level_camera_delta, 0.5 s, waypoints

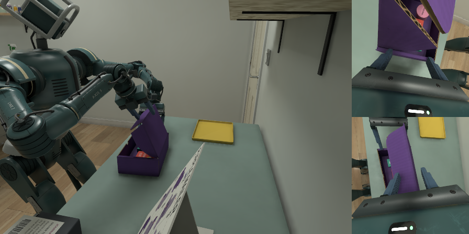R -113 312 855, 38 81 45, 92 -37 -12, 55. L -110 440 1002, -7 83 -55, -99 0 12, 90. Base. Camera 523, 1 35 94, 100 -2 0

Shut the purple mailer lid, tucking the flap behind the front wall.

R458580506500500500501 L499511501502500500501 B500500500
